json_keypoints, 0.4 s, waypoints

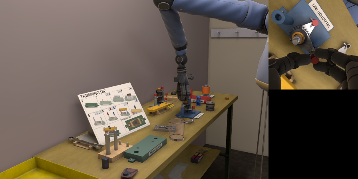R 480 -494 106, -2 9 -100, -23 97 9, 3, tips 0 -15 158, 15 11 160, -15 11 160. Base. Camera 791 1245 573, 0 -98 -22, -100 1 -3
{"arm": {"points": [482.2, -504.7, 225.7, 482.7, -505.1, 105.1, 477.2, -482.4, 107.3], "thumb": [0.0, -15.1, 158.2], "index": [15.2, 10.7, 159.9], "middle": [-15.2, 10.9, 159.6]}, "base": [0.0, 0.0, 0.000]}

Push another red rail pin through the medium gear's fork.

{"arm": {"points": [481.8, -504.6, 211.6, 482.0, -503.4, 91.2, 477.3, -484.0, 93.1], "thumb": [0.0, -11.1, 156.0], "index": [15.2, 7.1, 158.0], "middle": [-15.2, 7.3, 157.7]}}
